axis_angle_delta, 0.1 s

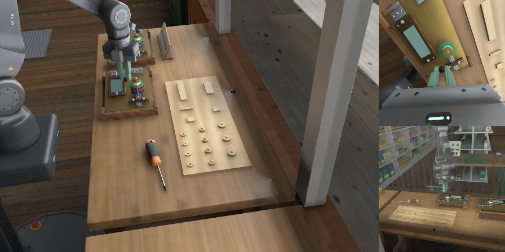R 425 143 114, 0 -1 -100, 92 -40 0, 14. Base. Camera 480 -1080 815, 10 79 -61, 99 -16 -4

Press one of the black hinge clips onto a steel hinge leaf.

position: -1.1 5.1 -0.1; rotation: 0.02 0.01 1.00 6.5; gripper: 0.7
